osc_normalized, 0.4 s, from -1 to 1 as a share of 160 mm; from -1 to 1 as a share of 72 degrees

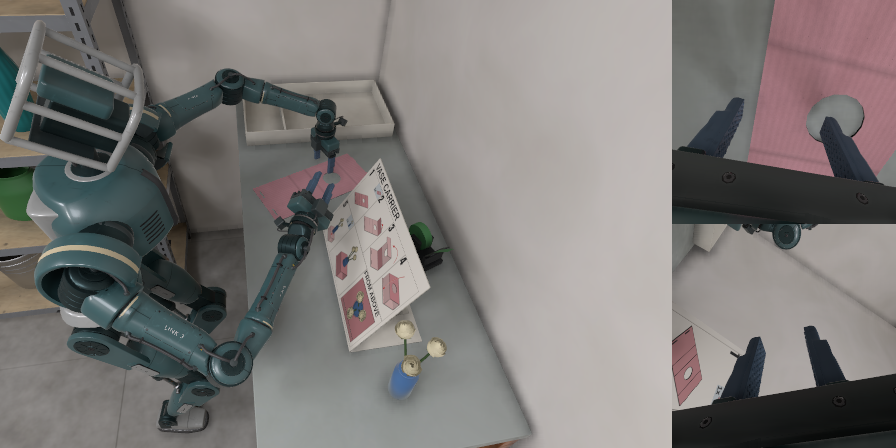R 528 97 241, 41 89 17, -68 18 71, 40. L 564 421 30, 0 0 -100, 46 -89 0, 76. Base. Camera 427 -729 1018, 11 65 -75, 99 -10 6

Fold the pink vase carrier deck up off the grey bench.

[0.000, 0.000, 0.000, 0.000, 0.000, 0.000, 0.28, -0.003, 0.012, -0.059, 0.000, 0.000, 0.000, -0.38, 0.000, 0.000, 0.000]
